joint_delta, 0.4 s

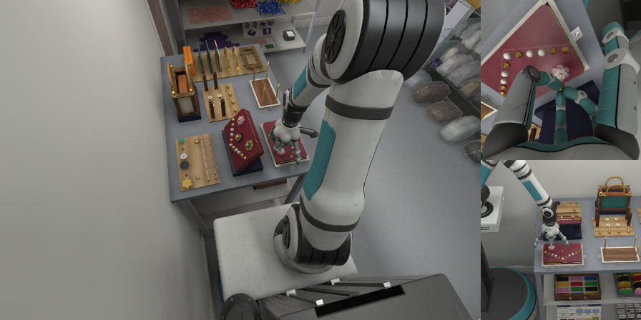R joints 14 22 128 0 30 -107, 453 -101 93, 0 0 -100, -5 100 0, 8, tips 0 -11 134, 94 -31 143, 7 10 134, -8 10 133, -93 -30 143. Torso joints 755. Base. Head -12 60. Camera 7 173 825, 49 -10 -87, -21 -98 0

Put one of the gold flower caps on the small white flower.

R501524498500477499492t500505497i501500499m497497497r503496497l500500500 B500500500
